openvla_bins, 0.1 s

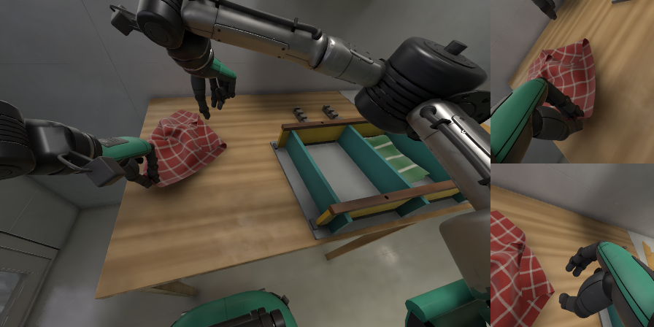R -84 -138 411, -7 64 76, 36 -70 62, 35, tips 14 22 124, 24 72 125, 7 72 125, -10 41 66, -21 39 59. L -215 35 367, -7 65 75, -30 71 -64, 0, tips 15 -37 126, 25 -51 126, 6 -52 126, -10 -43 56, -22 -42 51. Base. Head -14 33. Camera 1151, 7 -65 -76

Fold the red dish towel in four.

121 134 136 128 132 132 94 128 128 128 128 128 128 128 128 128 128 128 128 128 128 128 128 128 128 128 128 128 2 128 128 128 128 128 128 128 128 128 128 128 128 128 128 128 128 128 128 128 128
